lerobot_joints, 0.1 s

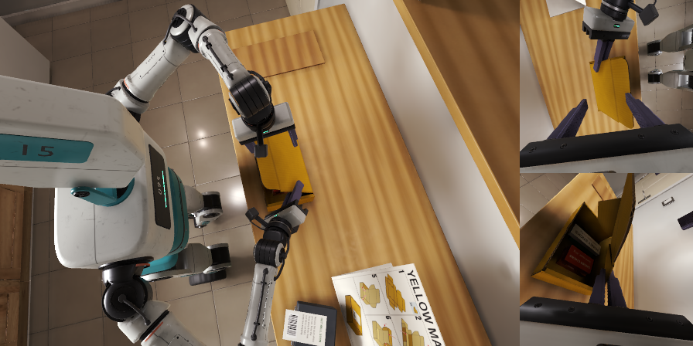R joints 75 54 -82 122 63 -35 -36, 498 -26 981, 47 71 -53, 70 6 71, 6. L joints 118 19 -85 89 107 -102 -17, 451 53 1131, 17 0 -99, -99 -2 -17, 90. Torso joints 338. Base. Camera 399 -259 1852, -1 33 -94, 98 -20 -8
{"right_j1.pos": 75.2, "right_j2.pos": 53.5, "right_j3.pos": -82.0, "right_j4.pos": 122.0, "right_j5.pos": 63.3, "right_j6.pos": -34.9, "right_j7.pos": -36.5, "right_grip.pos": 5, "left_j1.pos": 118.0, "left_j2.pos": 19.3, "left_j3.pos": -84.7, "left_j4.pos": 89.0, "left_j5.pos": 107.3, "left_j6.pos": -101.5, "left_j7.pos": -16.9, "left_grip.pos": 71, "t1.pos": 338.3, "forward.pos": 0.0, "left.pos": 0.0, "turn_left.pos": 0.0}

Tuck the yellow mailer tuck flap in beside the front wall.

{"right_j1.pos": 75.3, "right_j2.pos": 53.3, "right_j3.pos": -82.1, "right_j4.pos": 121.7, "right_j5.pos": 63.5, "right_j6.pos": -35.2, "right_j7.pos": -36.6, "right_grip.pos": 4, "left_j1.pos": 117.3, "left_j2.pos": 14.0, "left_j3.pos": -84.4, "left_j4.pos": 85.7, "left_j5.pos": 106.5, "left_j6.pos": -100.6, "left_j7.pos": -15.1, "left_grip.pos": 71, "t1.pos": 338.2, "forward.pos": 0.0, "left.pos": -0.1, "turn_left.pos": 0.0}
